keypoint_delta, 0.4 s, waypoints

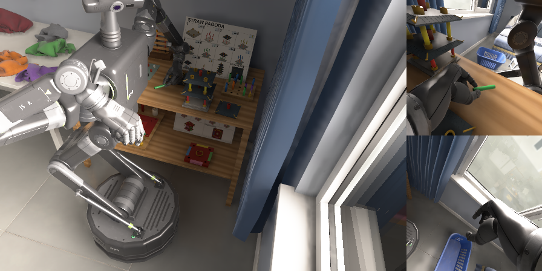R -159 597 572, 0 100 -1, 99 -1 -16, 23, tips 15 20 125, 15 73 125, 7 44 74, -10 40 66, -22 39 59. L -130 961 1365, -62 70 -37, -51 0 86, 0, tips 16 -37 124, 16 -59 125, 7 -44 68, -10 -41 60, -22 -41 55. Base. Camera 1757, 6 70 71, 100 -8 0

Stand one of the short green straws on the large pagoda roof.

R500500499500500501500500501t500500500i500500500m500500500r500500500l500500500 L488350476576557531569551528t501496499i500503499m500500500r500500500l501500499 B500500500
